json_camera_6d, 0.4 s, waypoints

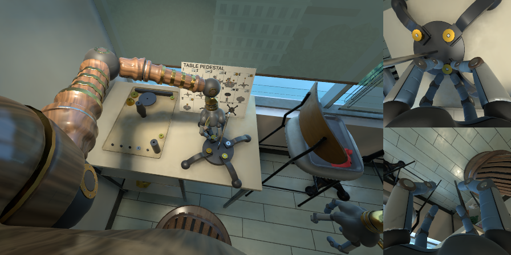R 558 394 659, 0 55 84, -95 -26 17, 80, tips 0 -50 179, 50 0 179, 0 50 179, -50 0 179. L 119 42 884, 13 75 65, -91 35 -23, 33, tips 0 26 179, 26 0 179, 0 -26 178, -26 -1 178. Base. Camera 1702, 0 -55 -84
{"right": {"position": [0.558, 0.394, 0.659], "rotation": [-0.312, 0.795, -0.520, -0.950, -0.260, 0.171], "gripper": 0.080, "thumb": [0.000, -0.050, 0.179], "index": [0.050, 0.000, 0.179], "middle": [0.000, 0.050, 0.179], "ring": [-0.050, 0.000, 0.179]}, "left": {"position": [0.119, 0.042, 0.884], "rotation": [0.403, 0.558, -0.726, -0.906, 0.352, -0.233], "gripper": 0.033, "thumb": [0.000, 0.026, 0.179], "index": [0.026, 0.000, 0.179], "middle": [0.000, -0.026, 0.178], "ring": [-0.026, -0.001, 0.178]}, "base": [0.000, 0.000, 0.000]}

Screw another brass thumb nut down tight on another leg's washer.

{"right": {"position": [0.557, 0.394, 0.659], "rotation": [-0.312, 0.796, -0.519, -0.950, -0.260, 0.172], "gripper": 0.079, "thumb": [0.000, -0.050, 0.179], "index": [0.050, 0.000, 0.179], "middle": [0.000, 0.050, 0.179], "ring": [-0.050, 0.000, 0.179]}, "left": {"position": [0.120, 0.048, 0.889], "rotation": [0.743, 0.362, -0.563, -0.657, 0.554, -0.511], "gripper": 0.032, "thumb": [0.000, 0.026, 0.179], "index": [0.026, 0.000, 0.179], "middle": [0.000, -0.026, 0.178], "ring": [-0.026, 0.000, 0.178]}, "base": [0.000, 0.000, 0.000]}
